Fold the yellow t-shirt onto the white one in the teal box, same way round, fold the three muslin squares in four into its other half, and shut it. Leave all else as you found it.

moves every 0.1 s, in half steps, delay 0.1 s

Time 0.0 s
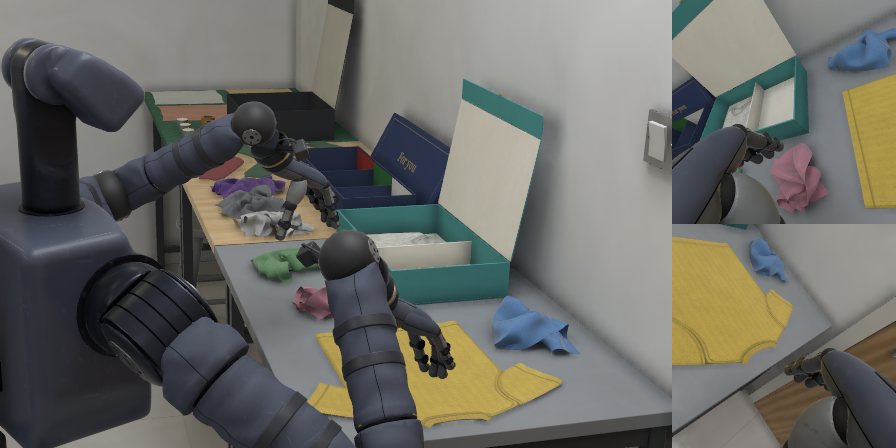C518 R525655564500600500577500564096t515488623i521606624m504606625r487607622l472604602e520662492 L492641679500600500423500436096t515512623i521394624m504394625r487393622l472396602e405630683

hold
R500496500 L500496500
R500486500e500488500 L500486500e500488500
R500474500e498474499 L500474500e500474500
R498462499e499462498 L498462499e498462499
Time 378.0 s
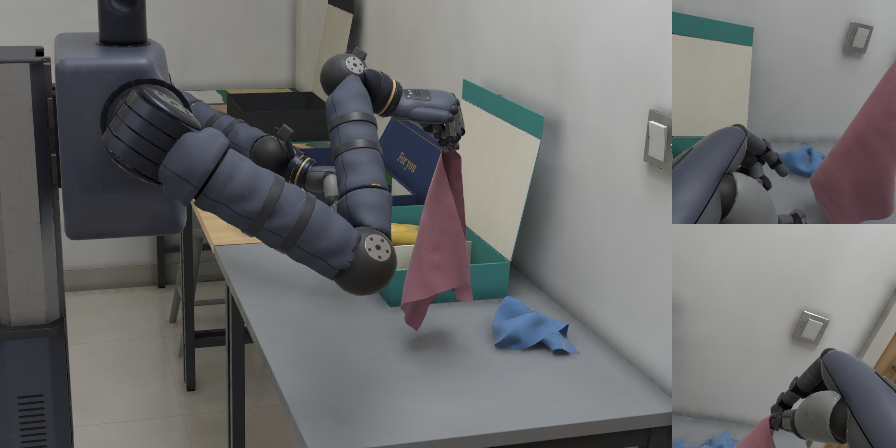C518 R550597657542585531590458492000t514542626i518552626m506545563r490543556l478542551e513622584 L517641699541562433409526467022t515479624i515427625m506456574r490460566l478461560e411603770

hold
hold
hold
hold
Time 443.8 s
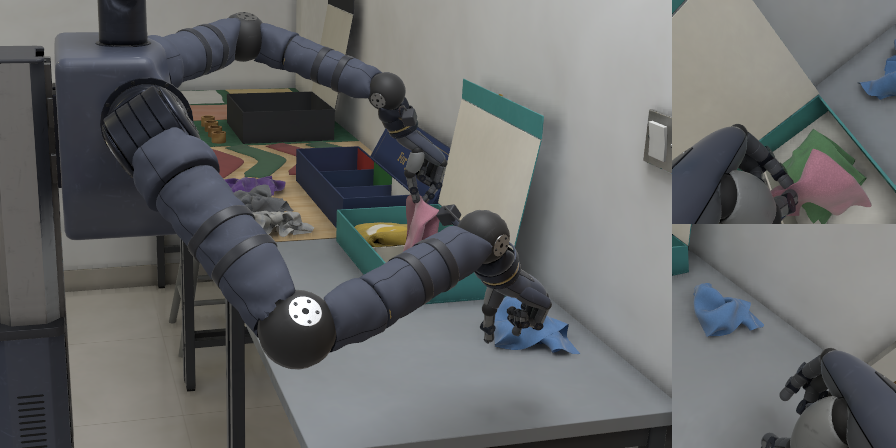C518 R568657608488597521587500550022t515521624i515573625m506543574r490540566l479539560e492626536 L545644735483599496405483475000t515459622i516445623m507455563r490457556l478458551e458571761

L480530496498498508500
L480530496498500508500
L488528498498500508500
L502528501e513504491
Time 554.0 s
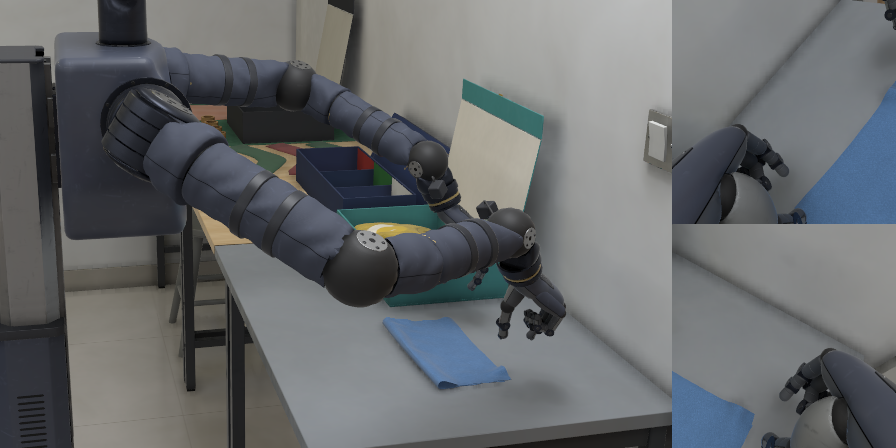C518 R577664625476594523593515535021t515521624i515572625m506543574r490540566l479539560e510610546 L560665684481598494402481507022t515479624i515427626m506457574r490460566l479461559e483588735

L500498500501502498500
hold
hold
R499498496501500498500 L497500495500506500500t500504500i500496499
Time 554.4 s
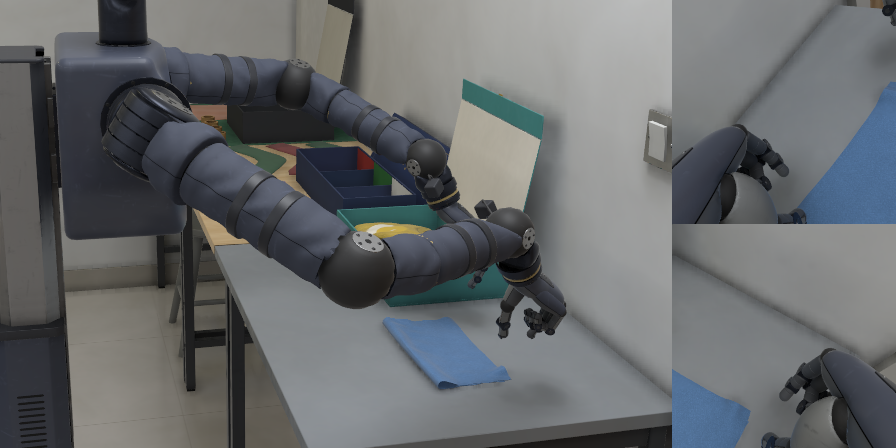C518 R577664624476594524593514535021t515521624i515572625m506543574r490540566l479539560e510610545 L560665684482598495402482509022t515479624i515427626m506457574r490460566l479461559e483588735

R498496491 L495500488501514498500
R496492486501500496500 L492500479499522496500
R493490483501498496500 L491500474500528494500
R489490482501496496500 L489502474500532494500
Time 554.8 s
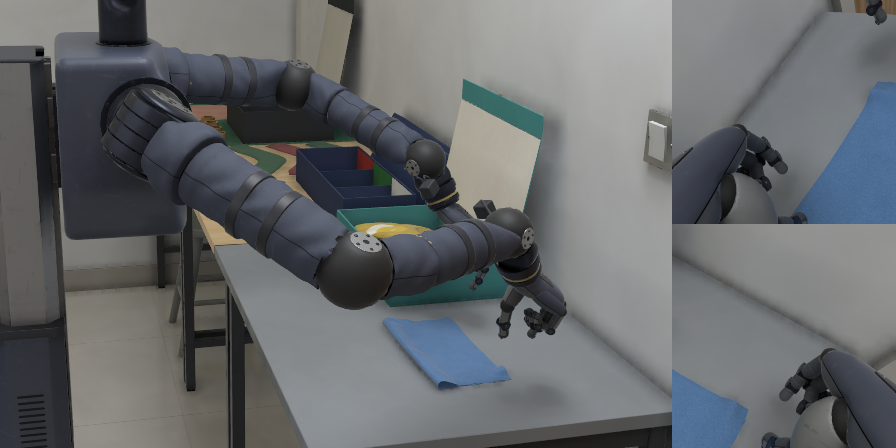C518 R577662621478595525593512535021t515521624i515572625m506543574r490540566l479539560e508610542 L559665681484599497403485520027t515482624i515424625m506457574r490460566l479461559e483589735

R487490479503498497500 L489502474499532496500
R486488479503498497500 L489504474499532496500
R486486479501498496500 L491502474500532494500e501504498
R486484479501498496500 L489504474498532493500e501504498
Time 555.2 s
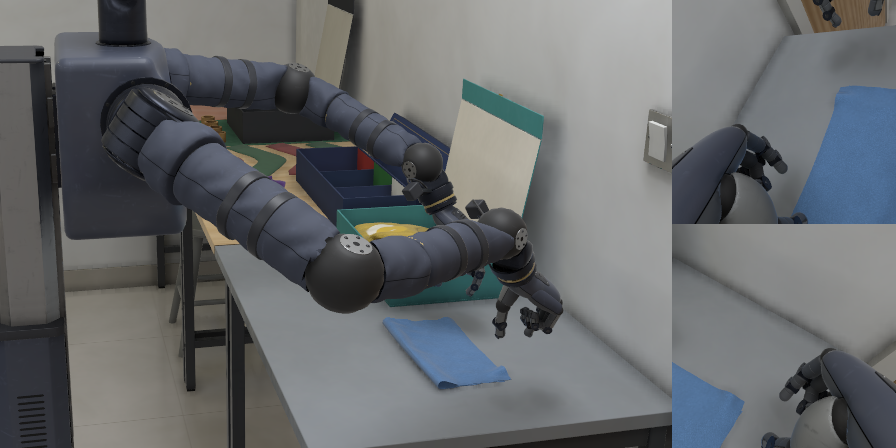C518 R574660617481595525592509537021t515521624i515572625m506543574r490540566l479539560e505608536 L557665676487599500410488543027t515482624i515423625m506457574r490460566l479461559e483591735

R484484478501498496500 L489504474498532493500
R482484478503496497500 L489504474500532494500
R480486477503496497500 L491506474499532496500
R480484475502498494500 L491506474499532496500
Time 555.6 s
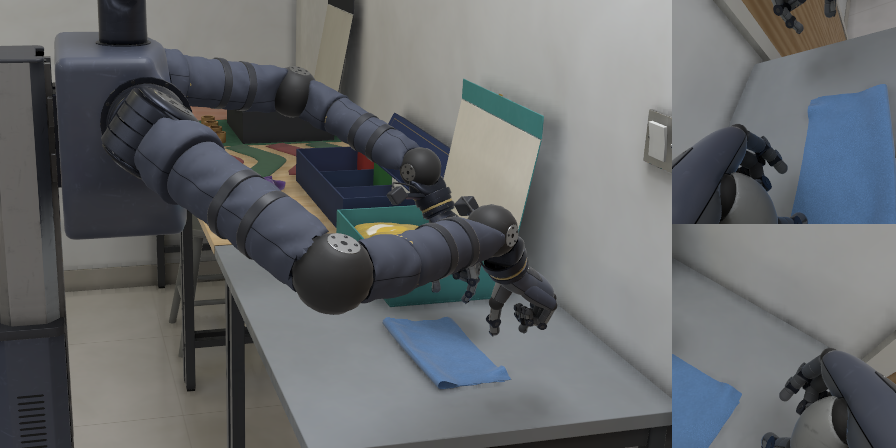C518 R570657612483595526592506539021t515521624i515572625m506543574r490540566l479539560e501606530 L555666670492600502423492563027t515482624i515423625m506457574r490460566l479461559e483593734

R480484475502498494500 L489506476497532495500
R477482474504498495500 L487510473497532495500
R475480473504498495500 L488514471497530495500
R471478472502498494500 L488520469497532497500
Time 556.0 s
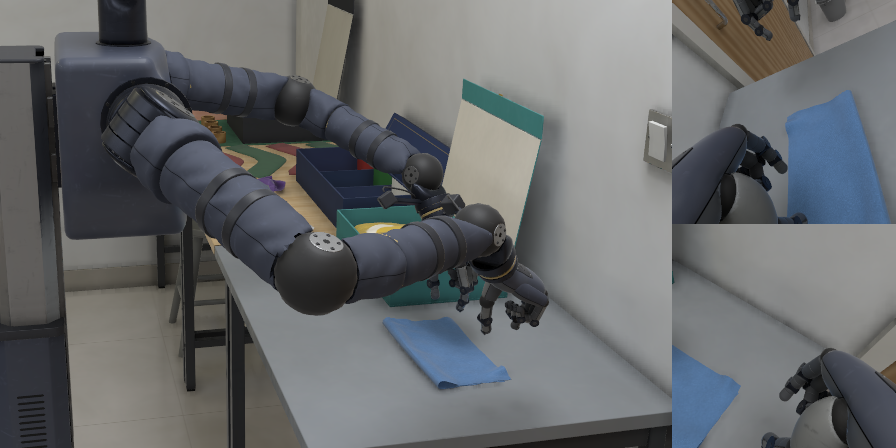C518 R566653607487595528591501540021t515521624i515572625m506543574r490540566l479539560e495603523 L553668664496600502439496579027t515482624i515423625m506457574r490460566l479461559e483598732

R469476472504496495500 L490524472495532496500
R467476471504496493500 L489530474495532496500
R469476472504498493500 L490532478497530497500
R468478474502498492500 L494540486497526497500e501530475
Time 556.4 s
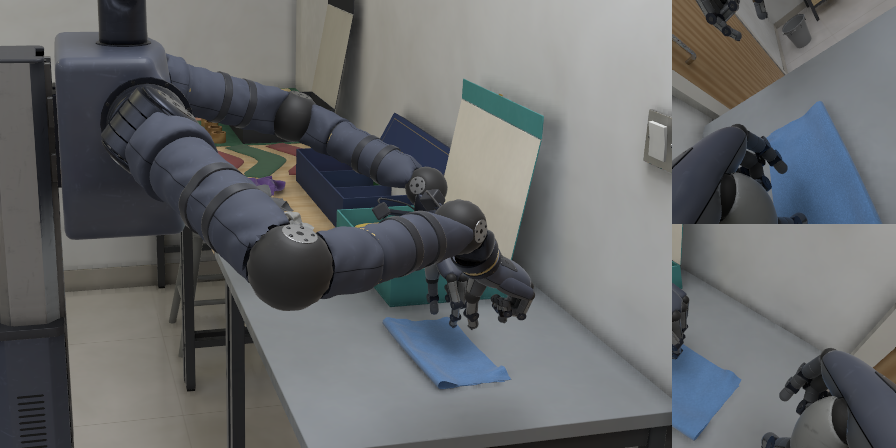C518 R560648601491595530590495542021t515521624i515572625m506543574r490540566l479539560e488598515 L551674658499600500460500591028t515482624i515423625m506457574r490460566l479461559e484605727

R469478478504496495500 L497546491499520498500
R476482484504496495500 L499546496499510498500
R483488488 L499538498498504499500
R491494495501498498500 L498524499500502500500
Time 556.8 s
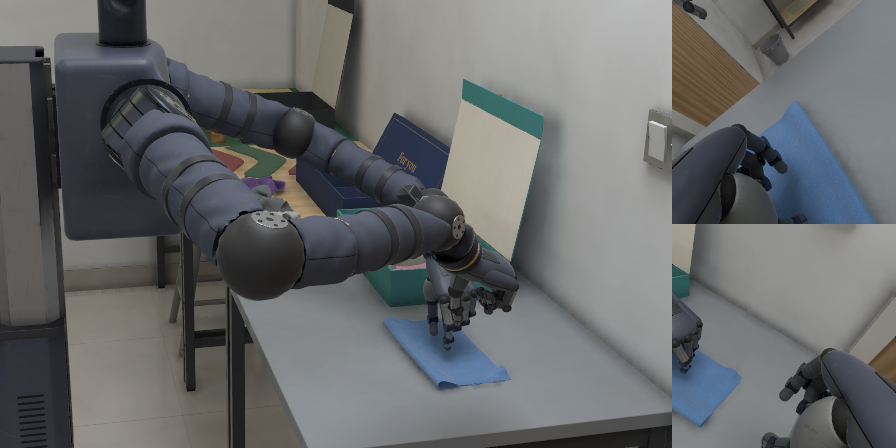C518 R554644597495595532589490544021t515521624i515572625m506543574r490540566l479539560e482593510 L550683656500600498471502596028t515482624i515423625m506457574r490460566l479461559e483611722

hold
R500500500
hold
hold
L499504502
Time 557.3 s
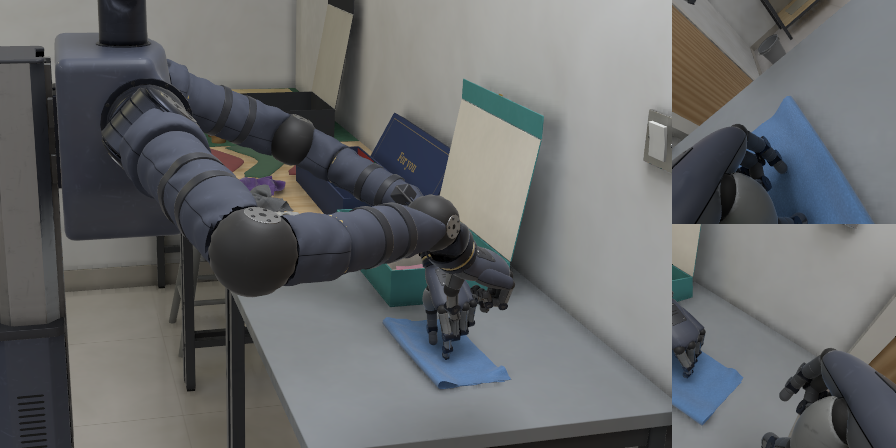C518 R553643596495595532589489545021t515521624i515572625m506543574r490540566l479539560e481593510 L550685656500600499471501596028t515482624i515423625m506457574r490460566l479461559e483612722

L500508500
L500510500
L500512500
Li500500501
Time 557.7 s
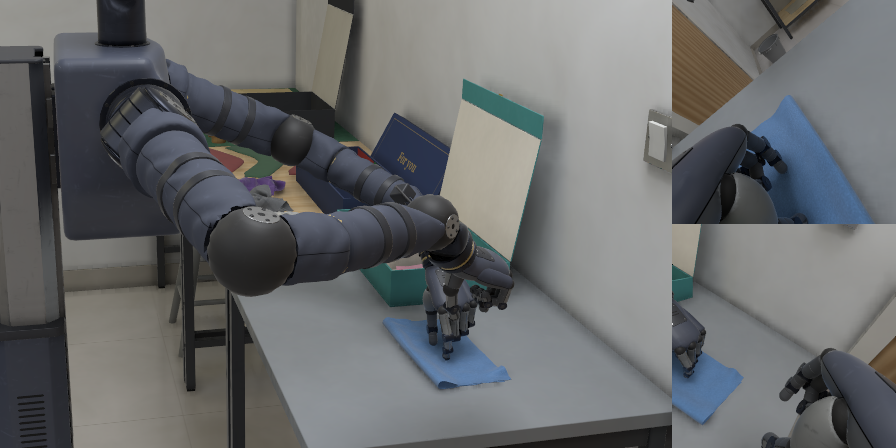C518 R553643596495595532589489545021t515521624i515572625m506543574r490540566l479539560e481593510 L550685656501600499471501596028t515483624i515423625m506457574r490460566l479461559e484612721

L499512502
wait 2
Lt500494500i500506499r500500499
L499510502t500488499i500511498m500500497r500500497l500500498
Lt500484498i501514498l501500497
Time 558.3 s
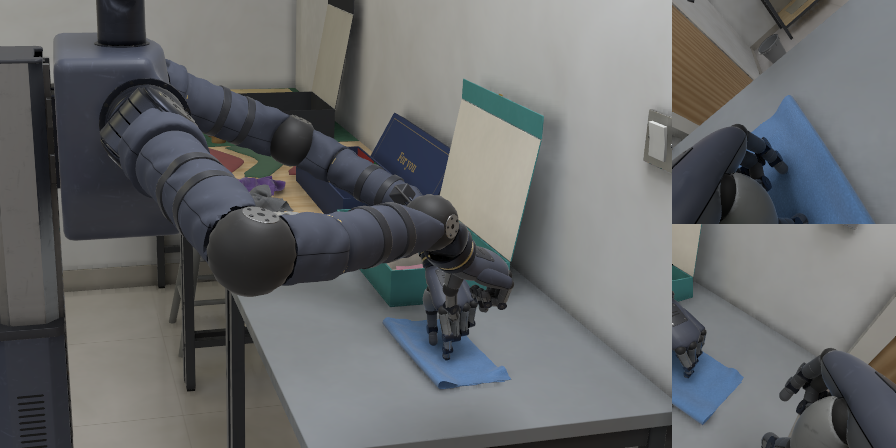C518 R553643596495595532589489545021t515521624i515572625m506543574r490540566l479539560e481593510 L550685656501600499471501596026t516482624i515427625m506457574r490460565l479461559e484612721

Lt500485498i501511498m500500497r500500497
Lt501489498i501509498m500500497r500500497l501499497
Lt501492499m500500497r500500497
Lt501496500i500503500m500500497r500500497l500500498
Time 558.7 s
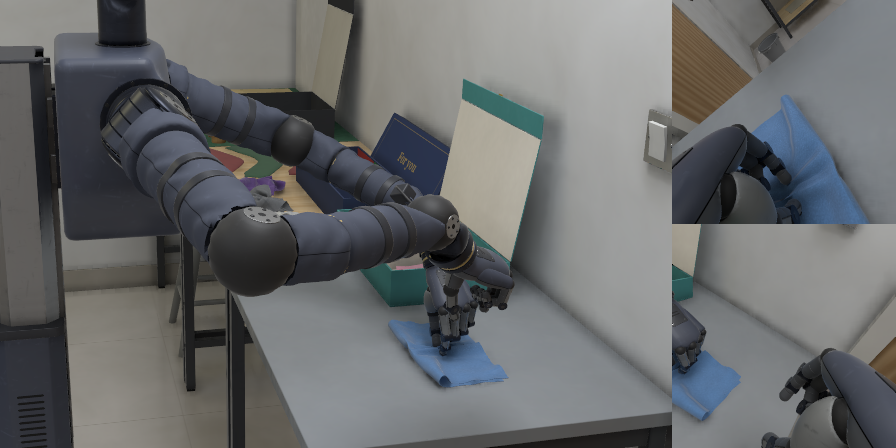C518 R553643596495595532589489545021t515521624i515572625m506543574r490540566l479539560e481593510 L551686656501600499471501596004t515467622i517441623m506457569r490460561l479460555e484612721

L498508499t500500501i499499501m500500497r500500497l500500498
Lt500502501i499498502m500500497r500499498
L498510499
Lt500503501i500497501m500500501r500500501l500500501
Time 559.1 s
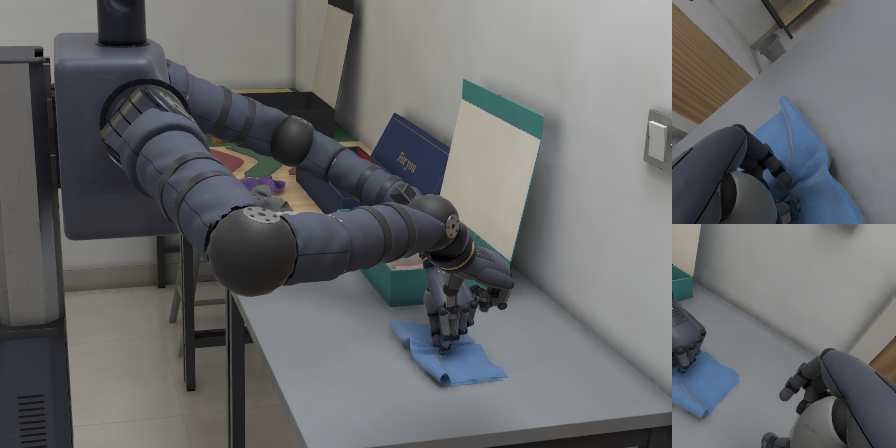C518 R553643596495595532589489545021t515521624i515572625m506543574r490540566l479539560e481593510 L551686656501600499471501596002t515466623i516441624m506457565r490460558l479460553e484612721

Lt500505501i499494501m500499504r500500502l500500503
Lt500507502i499492502m500500504r499500505l500501503
Lt500503501i499496501m500500507r500500506l500501505
L498510501t500498500i500501500m500500505r500500504l500500503
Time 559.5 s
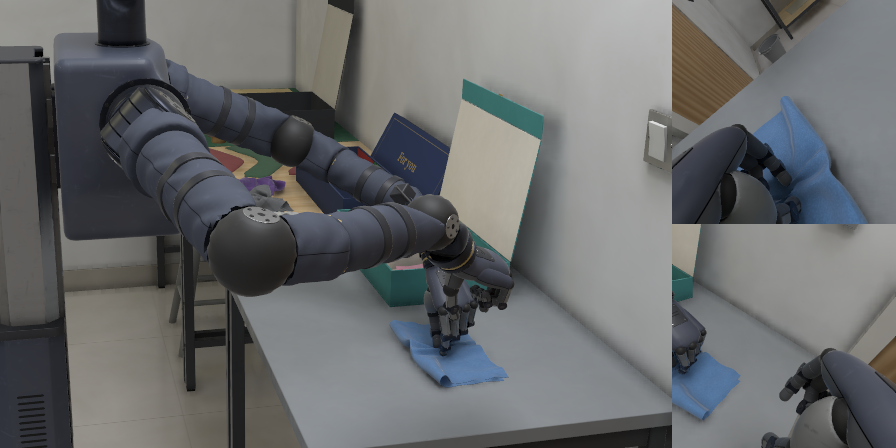C518 R553643596495595532589489545021t515521624i515572625m506543574r490540566l479539560e481593510 L551686656501600498471502596005t515468623i516438624m507457569r490460562l479461556e484612721

Lt501493499i501506499m500499500r500499499l500499499
Lt501492498i501508498m500500497r500500497l501499497
Lt501492498i501508498m500500497r500500497
Lt501492498i501507498m500500497r500500497l501499498
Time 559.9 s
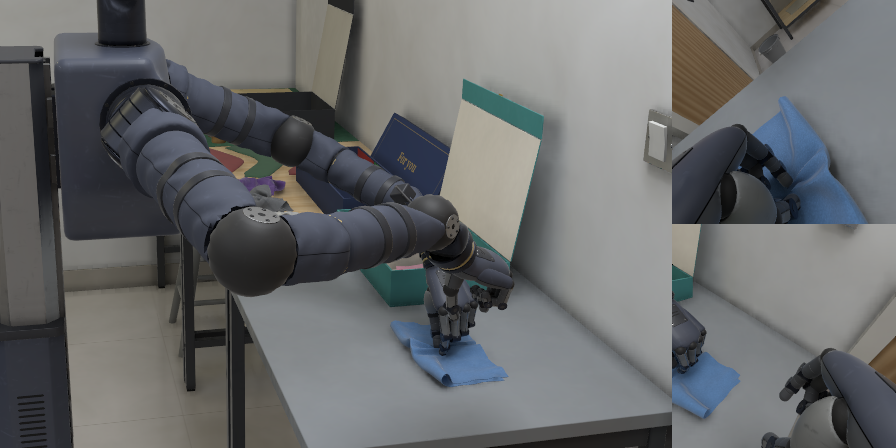C518 R553643596495595532589489545021t515521624i515572625m506543574r490540566l479539560e481593510 L551686656501600499471502596000t516462622i517444623m507456570r490460562l479460556e483613721

Lm500500497r500500497l500500498
Lt500493498i501506498m500500497l500500498
Lm500500497r500499497l500500498
L498510501t500493498m500500497l500499498
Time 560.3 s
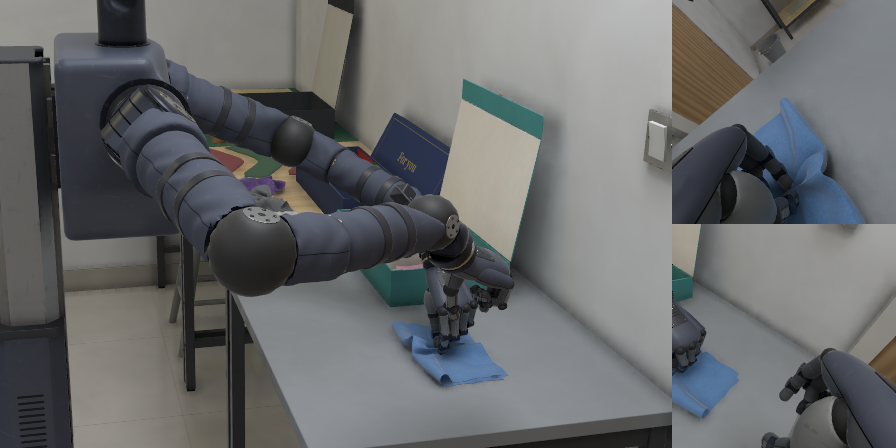C518 R553643596495595532589489545021t515521624i515572625m506543574r490540566l479539560e481593510 L551686656501600499471502596000t516460622i517445623m507456566r490460559l479460554e483613721

Ll500499498
Li501507498m500499498r499499498
Ll500499499
Lt500493498r500499499
Lt500492498
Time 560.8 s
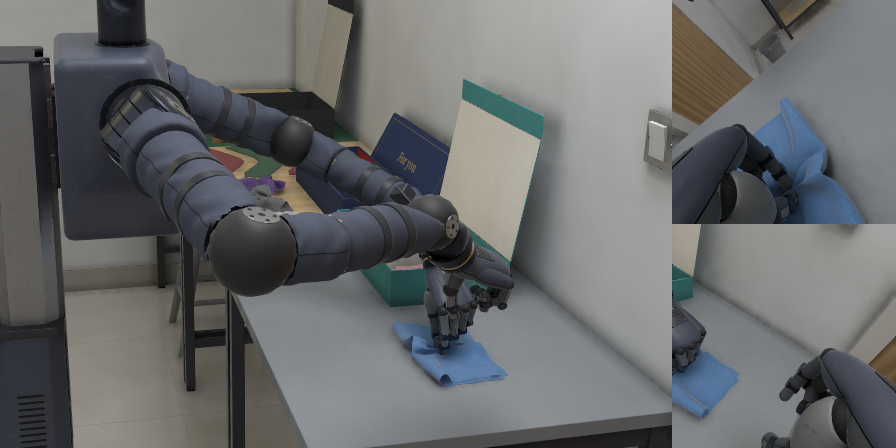C518 R553643596495595532589489545021t515521624i515572625m506543574r490540566l479539560e481593510 L551686656501600498471502596000t516460623i517445623m507455563r490458556l478458551e483613721

hold
Li501508497
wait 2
L498508499
L498506499
L498504501
L498500501
L498496499t501492497
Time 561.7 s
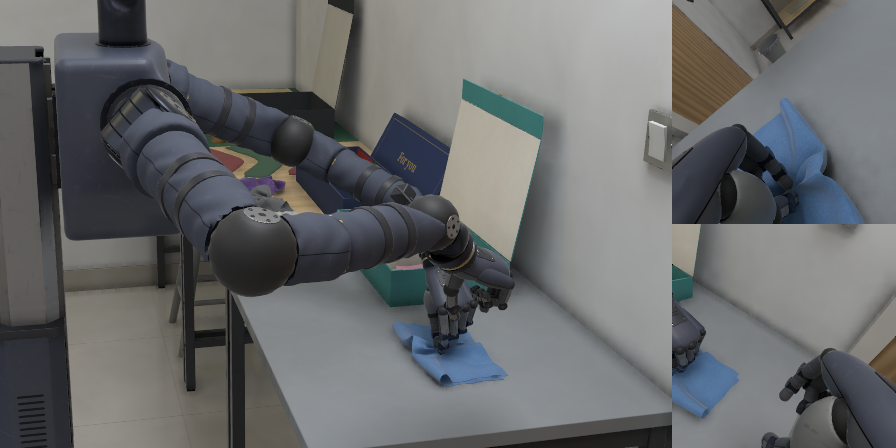C518 R553643596495595532589489545021t515521624i515572625m506543574r490540566l479539560e481593510 L550685656501600499471501596000t516460623i516445623m507455563r490458556l478458551e483612721

L500492500
L500486500
L500482500
L500476500
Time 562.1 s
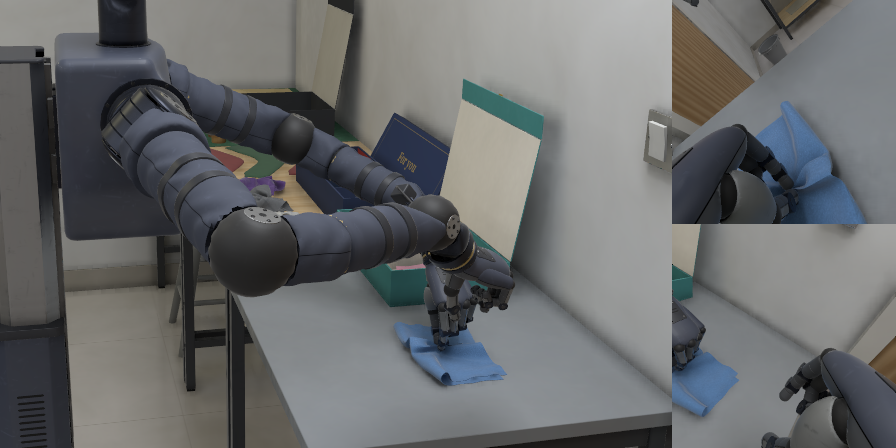C518 R553643596495595532589489545021t515521624i515572625m506543574r490540566l479539560e481593510 L550683656500600499471501596000t516460623i516445623m507455563r490458556l478458551e484611722

L498476499
L500484500
L500494500
hold
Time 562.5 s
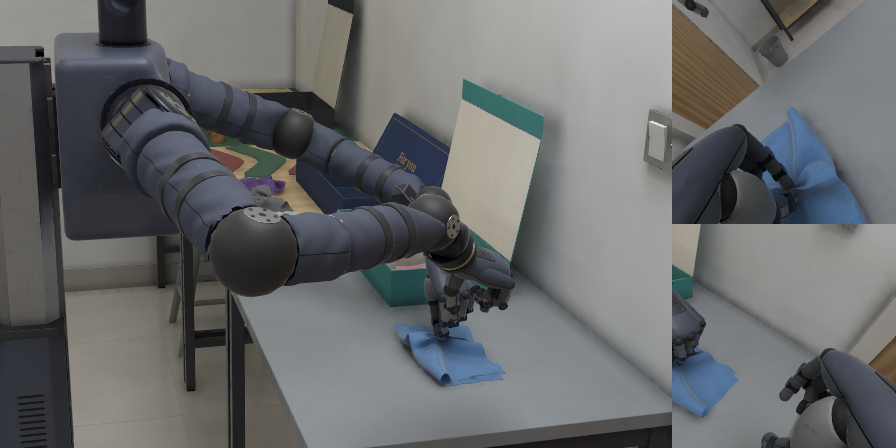C518 R553643596495595532589489545021t515521624i515572625m506543574r490540566l479539560e481593510 L550680656500600499471501596000t516460623i516445623m507455563r490458556l478458551e484609724

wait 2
L500490500
L500478500500498500500
L499466502
L498460501
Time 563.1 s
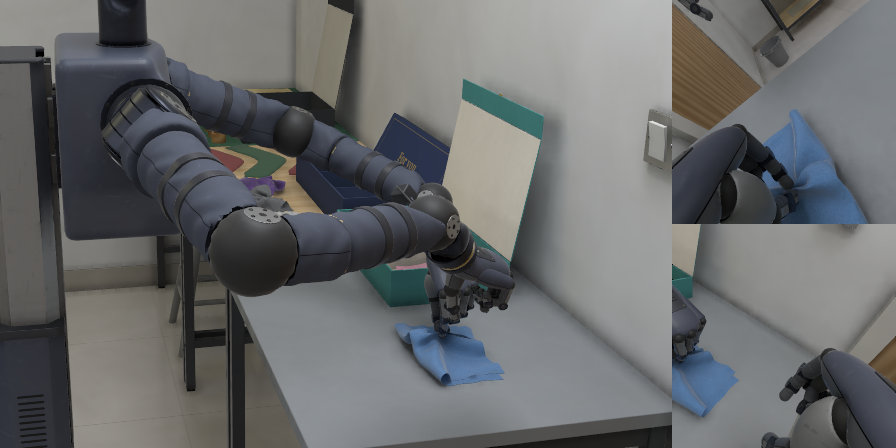C518 R553643596495595532589489545021t515521624i515572625m506543574r490540566l479539560e481593510 L550676656500600499471501596000t516460623i516445623m507455563r490458556l478458551e484607725

L498454501502498501500e504466516
L498454501e507464512
L498456501502498501500
L498458501501496502500
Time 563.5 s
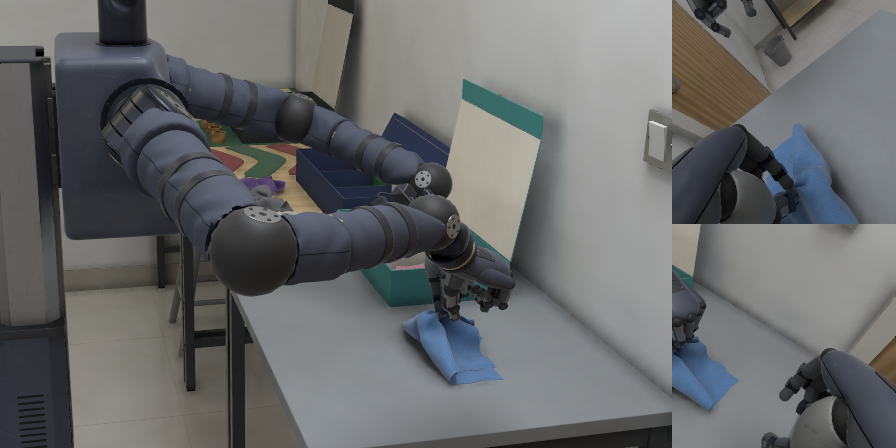C518 R553643596495595532589489545021t515521624i515572625m506543574r490540566l479539560e481592510 L550667657500600500470500595000t516460623i516445623m507455563r490458556l478458551e485601728

L497456503501490502500
L494456506502484501500
L491458510504480501500
L488458511503480503500
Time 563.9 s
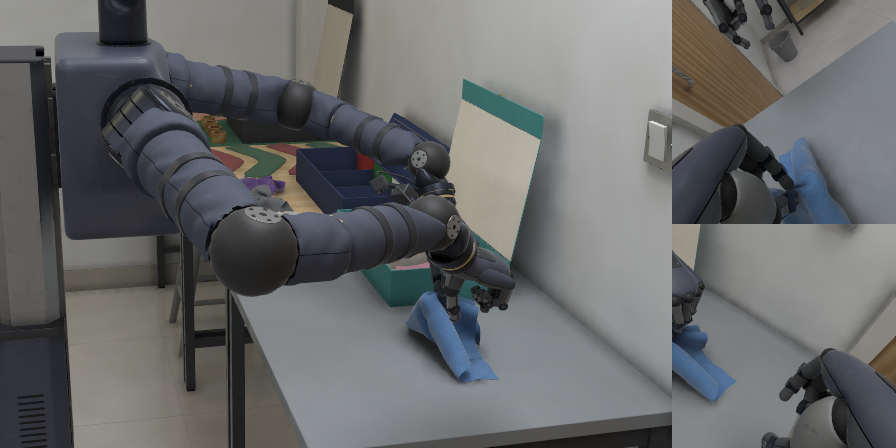C518 R553644596495595532589490545021t515521624i515572625m506543574r490540566l479539560e481592510 L549658658500600501461499592000t516460623i516445623m507455563r490458556l478458551e484594732

L485458514503480503500
L485460516504482501500e490456526
L487468515504486501500
L490478512502490501500
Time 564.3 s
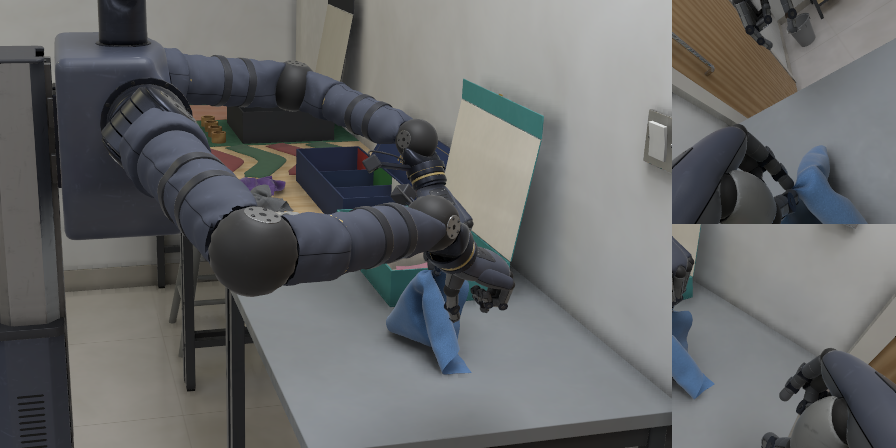C518 R553644596495595532589490545021t515521624i515572625m506543574r490540566l479539560e481593510 L546649661498600504449496586000t516460623i516445623m507455563r490458556l478458551e482586737

L494488505501494502500
hold
L500500500500500500500
hold
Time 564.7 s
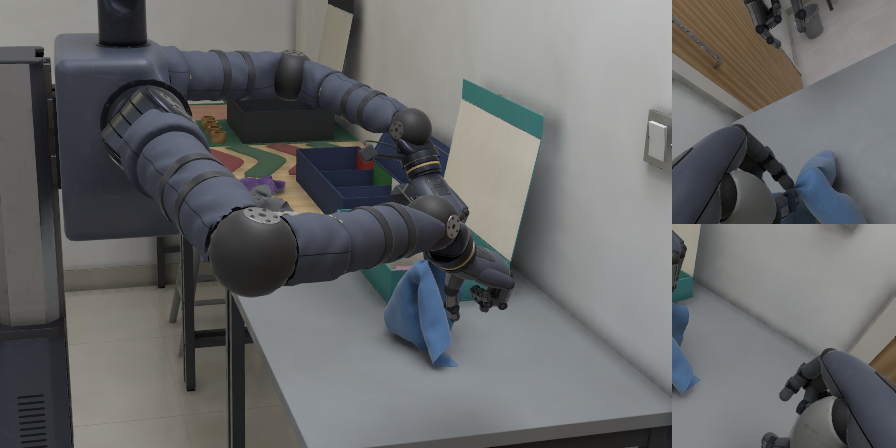C518 R553643596495595532589489545021t515521624i515572625m506543574r490540566l479539560e481593510 L545647662497600504446494584000t516460623i516445623m507455563r490458556l478458551e482584738

hold
hold
hold
hold
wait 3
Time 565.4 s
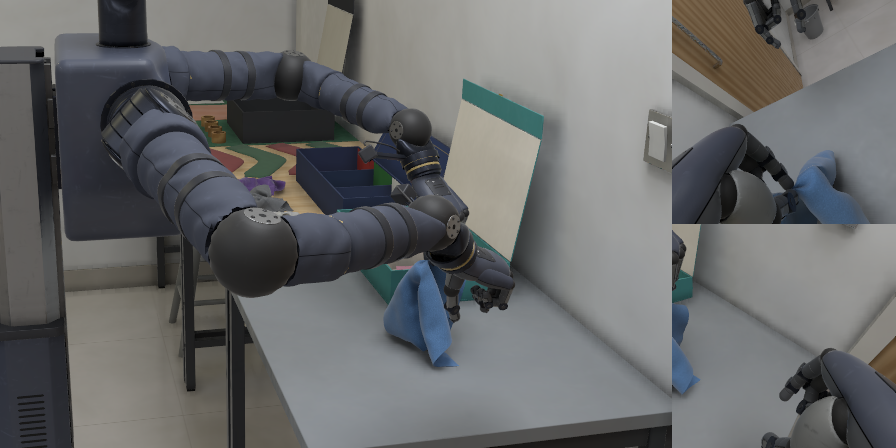C518 R553643596495595532589489545021t515521624i515572625m506543574r490540566l479539560e481593510 L545647662497600504446495584000t516460623i516445623m507455563r490458556l478458551e482585738

L500498500
R498500506506502502500 L499490502499498498500
R494500513511502505500 L499480504497496497500
R491502522516502509500 L496466507493492496500
R489502530520504510500 L493458510492490493500
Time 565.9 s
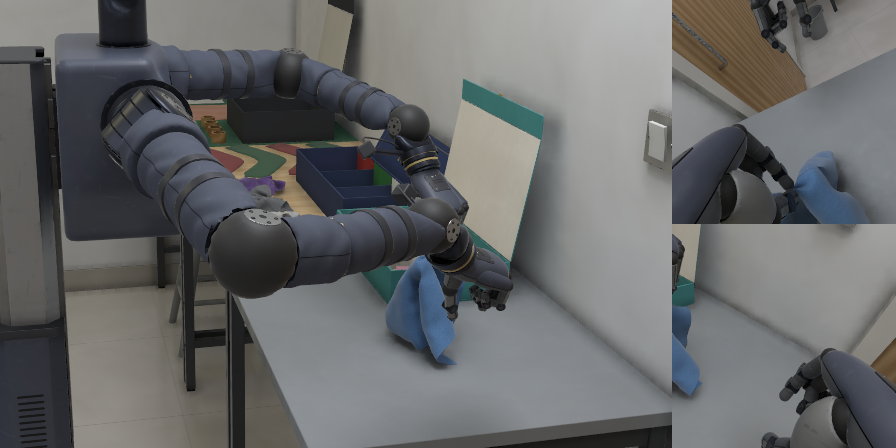C518 R552644599492592539590490543021t515521624i515572625m506543574r490540566l479539560e481594510 L545643662499600502443498582000t516460623i516445623m507455563r490458556l478458551e480583741

R488504532524504511500 L494454513490490493500
R488504534524504511500 L495454511490490493500
R488504532524504511500 L493454510490488493500t501492497
R488506534524504511500t500498500i500502500 L492454512492488493500e475480528
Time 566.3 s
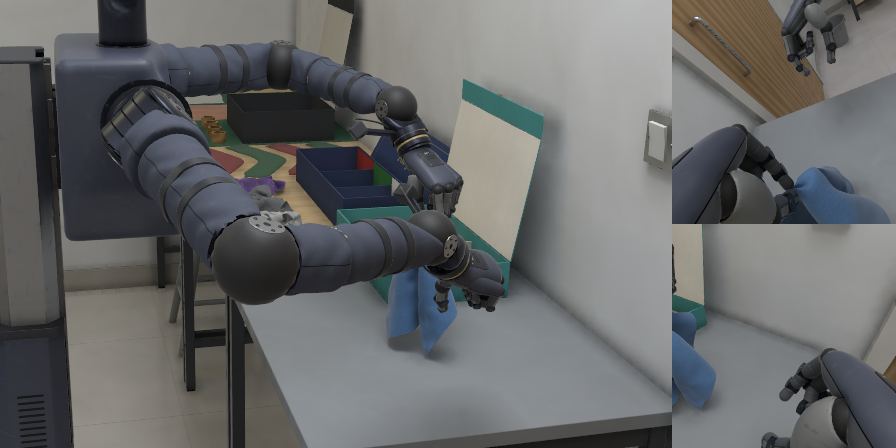C518 R550644607486583554592490538021t515521624i515572625m506543574r490540566l479539560e482596511 L544634664505600495437507577000t516460623i516445623m507455563r490458556l478458551e475580747

R488506534524504511500 L492454514492490493500e475478526
R488506534522504511500 L492454512492490493500e476482524
R488506534522506509500 L492456514492488493500e477480520
R487508536522508509500 L492456514492488493500e475480522
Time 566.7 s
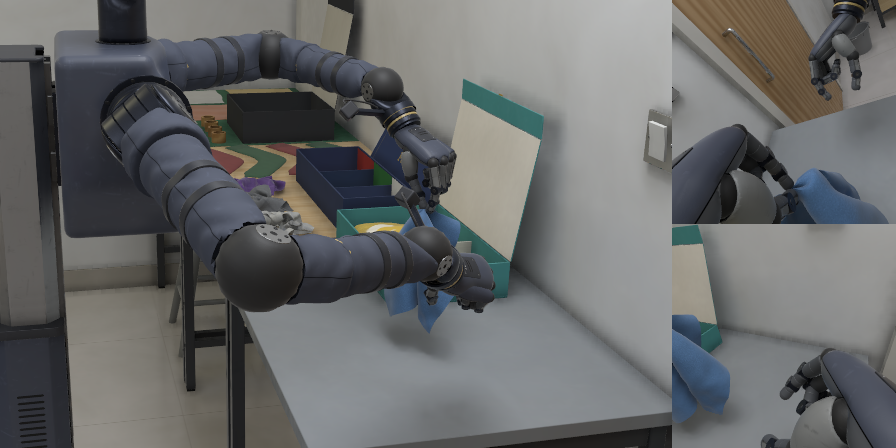C518 R547645615482571568594491533024t515520624i515574625m506543574r490540566l479539560e483600513 L542624667511599489431516571000t516460623i516445623m507455563r490458556l478458551e470576752

R485506537524510509500 L490454514494488492500e475488522
R485506537524510509500 L489452515494488492500e475486520
R484510539522510509500 L488456517494488494500
R486508540522510509500 L488456517494488494500
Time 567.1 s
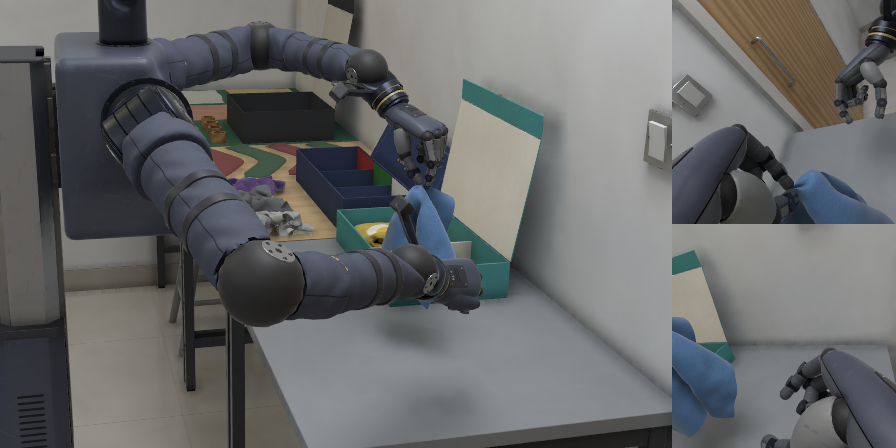C518 R544646623483557580596493525024t515520624i515574625m506543574r490540566l479539560e483605515 L540614670518597486426523564000t516460623i516445623m507455563r490458556l478458551e465573756

R488508540522510509500 L488456517494488492500
R486508538520508508500 L488458517494490492500
R488508532517508507500 L490464514494492494500
R491504522513506506500 L493474510495492496500
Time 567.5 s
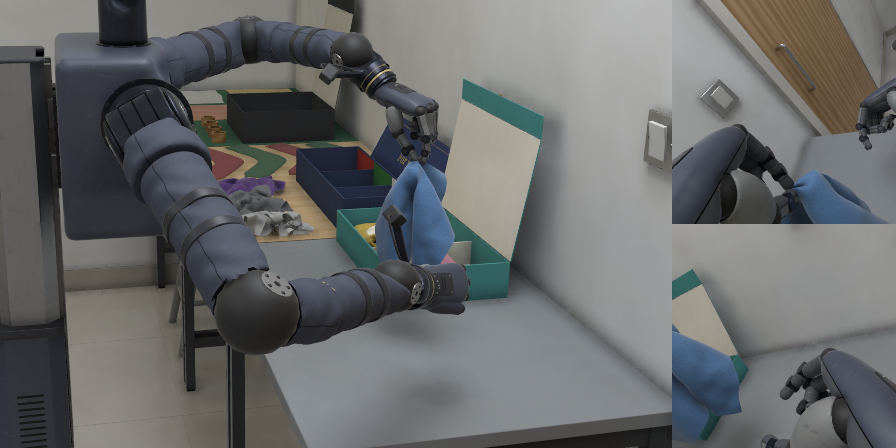C518 R541647632485544589598496518024t515520624i515574625m506543574r490540566l479539560e480616519 L538605674524595483423530557000t516460623i516445623m507455563r490458556l478458551e459571760

R497504511 L496488505
L499496502
hold
R500500500502500501500
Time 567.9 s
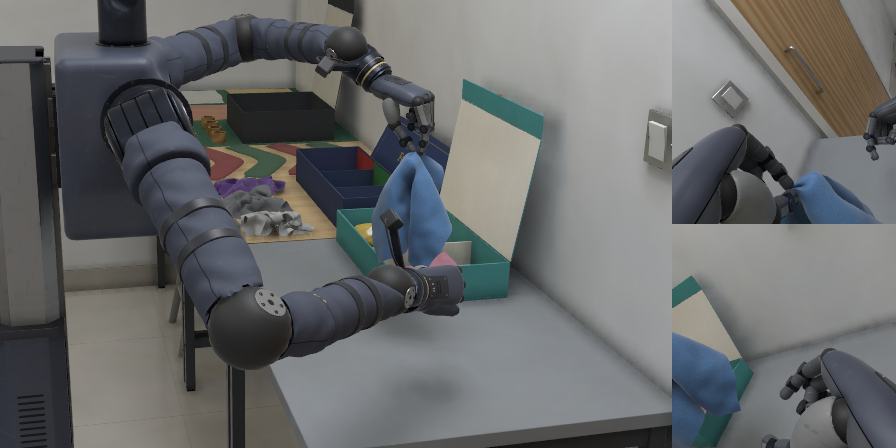C518 R541648633486541590598497517024t515520624i515574625m506543574r490540566l479539560e479619520 L538603674525595482422531555000t516460623i516445623m507455563r490458556l478458551e458571760

hold
hold
hold
hold
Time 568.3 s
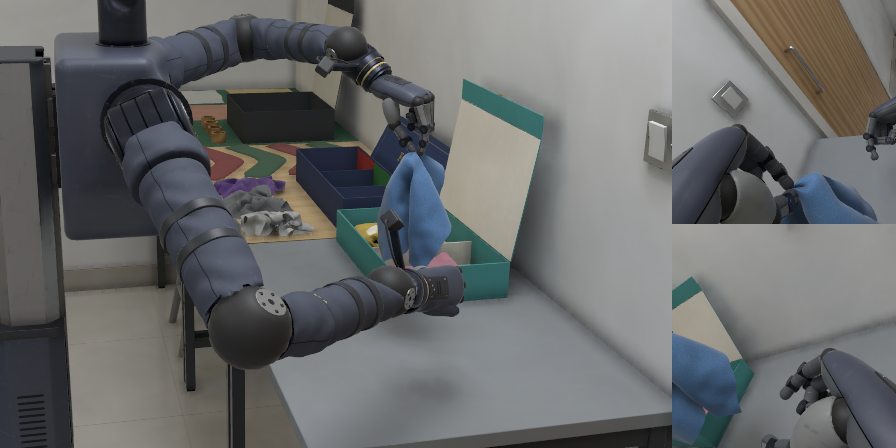C518 R541648633486540590599497517024t515520624i515574625m506543574r490540566l479539560e480619520 L538603674525595482422531555000t516460623i516445623m507455563r490458556l478458551e458571760

hold
hold
hold
hold
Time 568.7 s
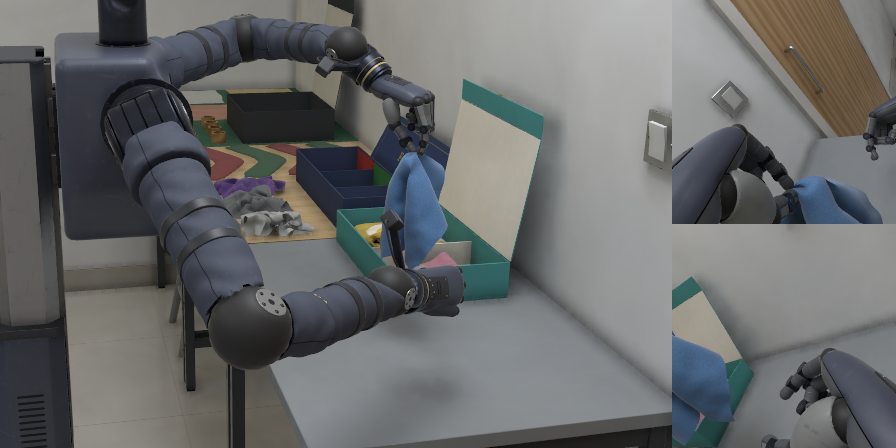C518 R541648633486540590598497517024t515520624i515574625m506543574r490540566l479539560e480619520 L538603674525595482422531555000t516460623i516445623m507455563r490458556l478458551e458571760

hold
hold
hold
hold
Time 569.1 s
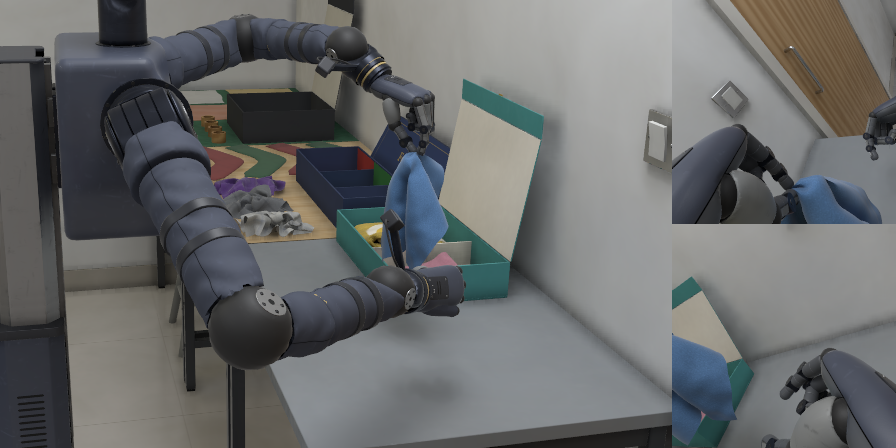C518 R541648633486540590598497517024t515520624i515574625m506543574r490540566l479539560e480619520 L538603674525595482422531555000t516460623i516445623m507455563r490458556l478458551e458571760

hold
hold
hold
hold
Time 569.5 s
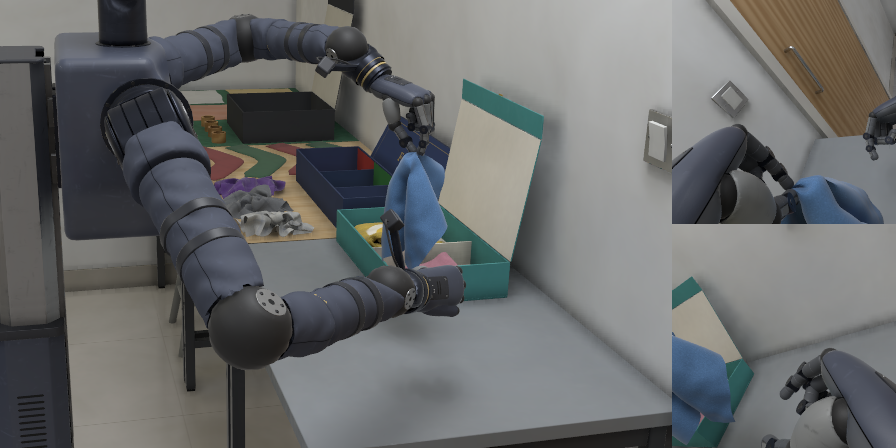C518 R541648633486540590598497517024t515520624i515574625m506543574r490540566l479539560e480619520 L538603674525595482422531555000t516460623i516445623m507455563r490458556l478458551e458571760

hold
R499500498 L498500499
R498500491496500499500 L494504494502504501500
R498498485494500498500 L486508485502508501500
R497498476490498497500 L478516477501512502500
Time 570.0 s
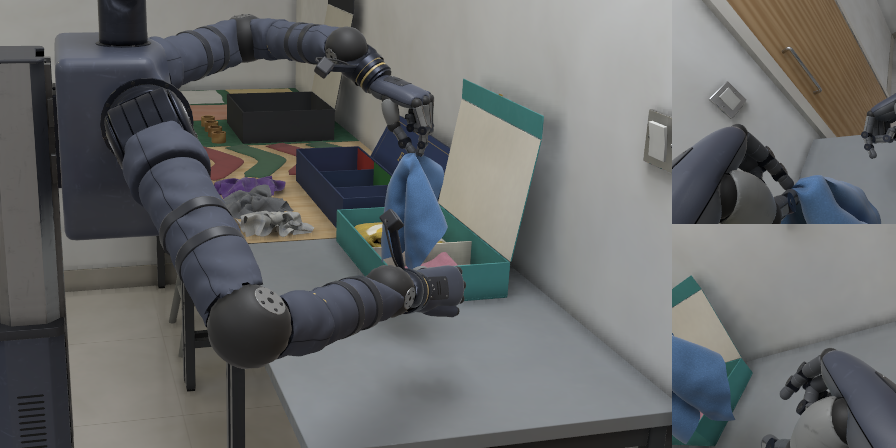C518 R541647631486542590598497517024t515520624i515574625m506543574r490540566l479539560e479618519 L536604673524595482424530557000t516460623i516445623m507455563r490458556l478458551e458571760

R497500468489498497500 L473522471503516503500
R498500466489498497500 L472524468505518504500
R497500468489498497500 L474526469503520503500e511500493
R497500470489498497500 L475528472503520503500
